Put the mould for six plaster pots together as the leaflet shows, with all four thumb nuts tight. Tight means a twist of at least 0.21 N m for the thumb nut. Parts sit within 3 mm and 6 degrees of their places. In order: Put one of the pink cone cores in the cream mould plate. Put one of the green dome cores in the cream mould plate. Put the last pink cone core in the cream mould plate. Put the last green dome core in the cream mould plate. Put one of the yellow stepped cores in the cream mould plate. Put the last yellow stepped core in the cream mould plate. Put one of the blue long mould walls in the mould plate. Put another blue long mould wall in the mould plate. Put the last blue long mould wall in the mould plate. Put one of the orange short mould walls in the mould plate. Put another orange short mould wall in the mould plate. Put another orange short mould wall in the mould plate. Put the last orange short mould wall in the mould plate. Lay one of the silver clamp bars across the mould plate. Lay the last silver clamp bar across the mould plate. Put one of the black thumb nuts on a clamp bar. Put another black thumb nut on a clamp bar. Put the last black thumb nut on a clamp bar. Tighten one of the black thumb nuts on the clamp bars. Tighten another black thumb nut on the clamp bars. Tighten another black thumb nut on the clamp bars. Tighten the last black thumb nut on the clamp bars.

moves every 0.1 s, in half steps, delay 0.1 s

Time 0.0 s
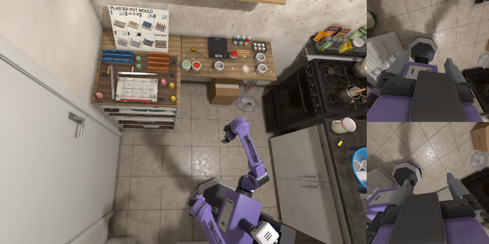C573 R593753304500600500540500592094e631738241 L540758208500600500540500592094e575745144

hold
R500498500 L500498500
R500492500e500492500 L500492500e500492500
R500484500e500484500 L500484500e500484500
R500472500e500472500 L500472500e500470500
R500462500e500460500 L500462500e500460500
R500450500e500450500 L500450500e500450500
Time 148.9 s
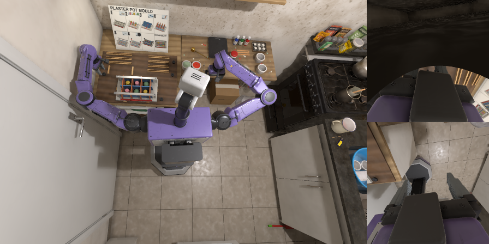C573 R573746398500600500600500506094e641710352 L376786427500600499529501596040e389726344

hold
hold
hold
L504518498
L507536498
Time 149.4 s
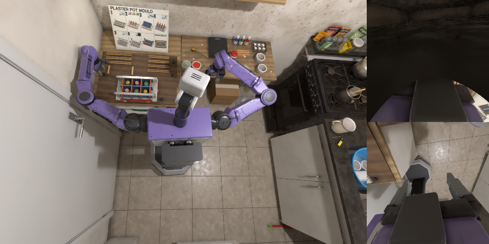C573 R573746398500600500600500506094e641710352 L376788427500600500527500596040e390727345

L507550498
L506550499
L503538500
hold
hold
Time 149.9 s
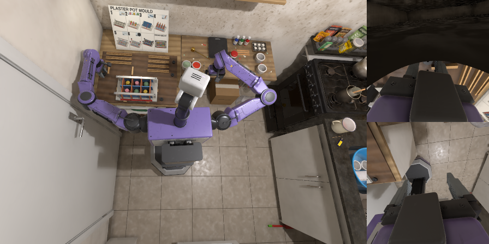C573 R573746398500600500600500506094e641710352 L377796427500600500527500596040e390728345

hold
hold
L500500500500500500460
hold
hold
hold
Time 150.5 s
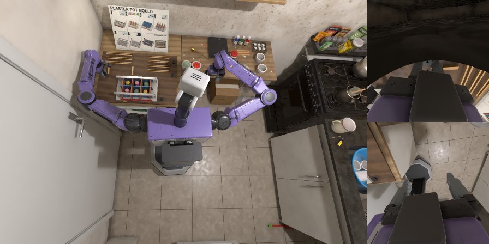C573 R573746398500600500600500506094e641710352 L377797427500600500527500596026e390729345

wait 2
L507472498
L518444493
L549410482e484478468
L583394467e482474454
L617394455e480478450
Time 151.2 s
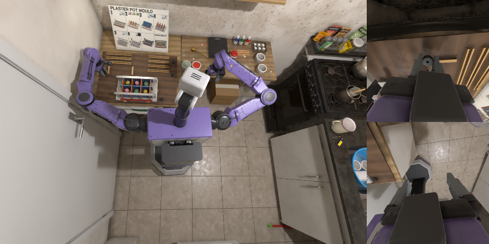C573 R573746398500600500600500506094e641710352 L380789426500600500527500596027e389727343

L635404447
L637426445
L625448451
L589480465
L554508478
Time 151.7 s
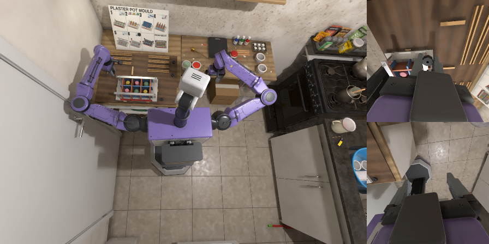C573 R573746398500600500600500506094e641710352 L403773417499600501527499596027e386723335

L524518491
L508516496
hold
hold
hold
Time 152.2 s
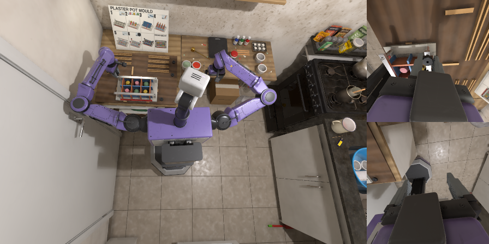C573 R573746398500600500600500506094e641710352 L408775415500600500527500596027e386723334

hold
L500510500
L500520500
L500520500
hold
L500506500
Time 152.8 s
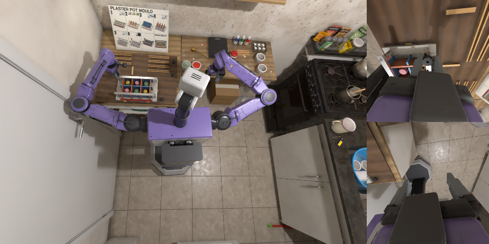C573 R573746398500600500600500506094e641710352 L408778415500600500527500596027e386723334

hold
hold
L502502501500500500515
L502502501500500500510
hold
L500500500
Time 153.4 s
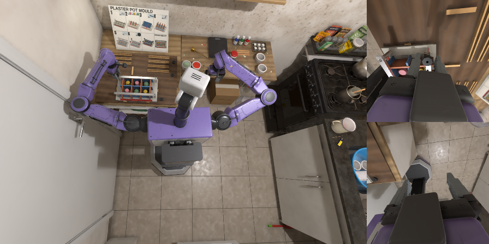C573 R573746398500600500600500506094e641710352 L408778415500600500527500596037e386723334

L500496500
L501474498
L510454500500506500500
L544442508500526500500
L586448515500552500503e516488542
L625472524500574500500e524492561
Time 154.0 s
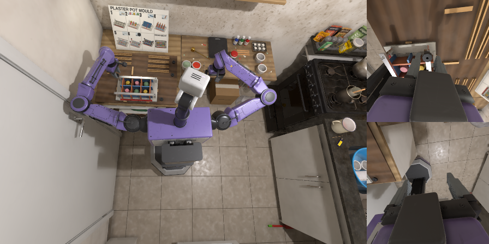C573 R573746398500600500600500506094e641710352 L409773415500600500529500596037e386722335

L648496526500588500500e532500574
L658516529500594500500e540502583
L662524527500596500500e548508589
L664528526500598500500
L665528527500598500500
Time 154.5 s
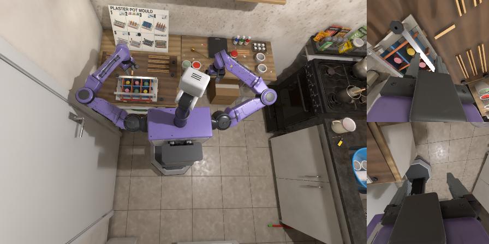C573 R573746398500600500600500506094e641710352 L434772420499600500574500568040e392721348

L665528527500598497500e575514594
L664528529500598497500e586522595
L664528529501598498500e594528591
L664528529501598498500e604530588
L664528529501598498500e614534581
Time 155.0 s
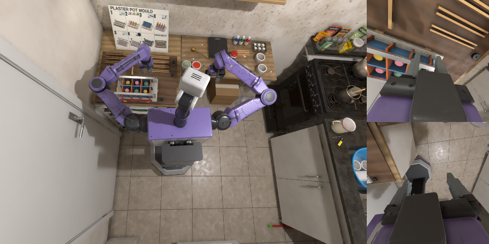C573 R573746398500600500600500506094e641710352 L465777425500600499599500511040e406724366

L665528527501598498500e620534573
L665530527501598498500e629536565
L660532528501594498500e635540554
L633538523501580498500e618540539
L600542518503560500500e590538523
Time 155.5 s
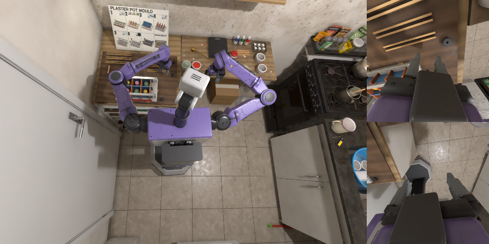C573 R573746398500600500600500506094e641710352 L495782431500600499587500450040e429730380

L560536510503536500500
hold
hold
hold
hold
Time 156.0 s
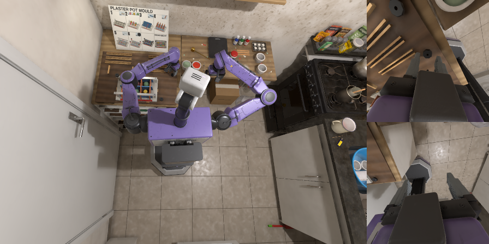C573 R573746398500600500600500506094e641710352 L508788433500600500570500429040e441735383

hold
L497520500
L497538500
L496552499
L497550500
L498536499e502526497
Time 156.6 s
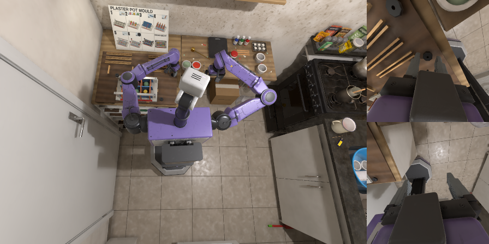C573 R573746398500600500600500506094e641710352 L508792433500600500571500429040e441737383

L500520500e502520497
Le501510498
hold
hold
L500500500500500500460
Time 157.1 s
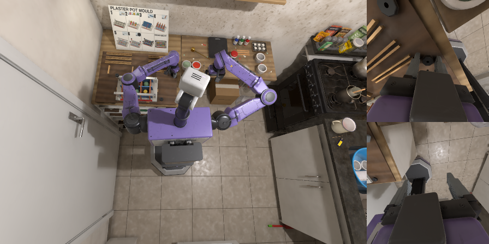C573 R573746398500600500600500506094e641710352 L508796433500600500570500429040e441740382

hold
hold
hold
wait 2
L493478490500504500500
L484454475500508500500
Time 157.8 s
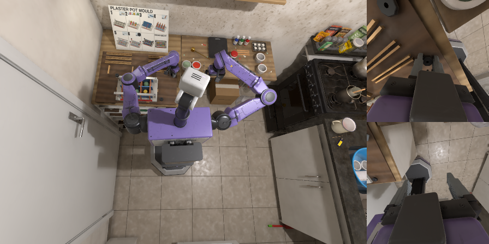C573 R573746398500600500600500506094e641710352 L508796433500600500570500429026e441740383

L463432442500516500500e434468488
L443424409500524500500e404464475
L426428382500532500500e386470462
L414434365497538500500e379472448
L410442357497540500500e377470437
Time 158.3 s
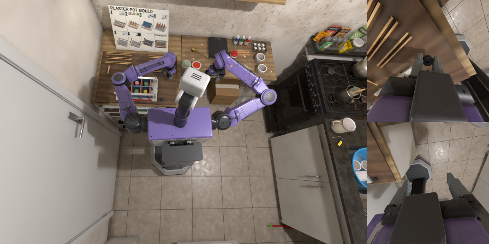C573 R573746398500600500600500506094e641710352 L500785420501600502561501421026e428735380

L410446354496540502500e385468430
L408448353496540502500e387472420
L410450354496540502500e393470412
L417460367496538502500e408482413
L430474384498532503500
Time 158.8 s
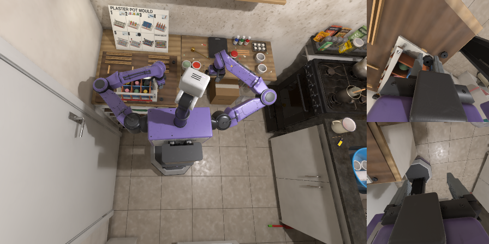C573 R573746398500600500600500506094e641710352 L483775394501600501539501408026e406730366

L452498421498522503500
L472516454
L487522480
hold
L500506497
